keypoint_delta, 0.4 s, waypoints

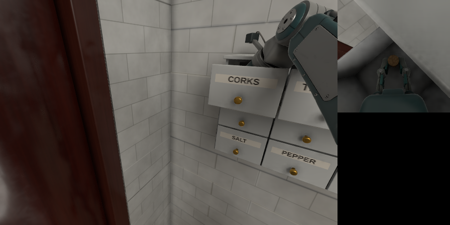R 214 110 454, -17 71 68, 97 0 24, 21. Base. Head 5 23. Camera 1520, 0 39 92, 100 0 0

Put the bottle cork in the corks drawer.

R501502501509500502490500497 B500500500
